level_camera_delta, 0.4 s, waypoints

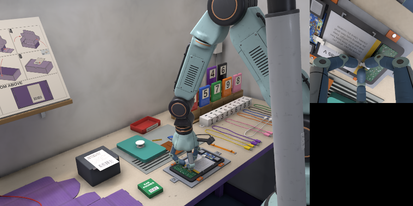R 91 606 889, 8 99 7, -74 11 -66, 16, tips 0 -16 132, 14 8 132, -14 8 133. Base. Camera 1426, -2 37 93, 100 5 0

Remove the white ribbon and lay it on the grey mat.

R500505500500500500499t500502500i498499500m502499500
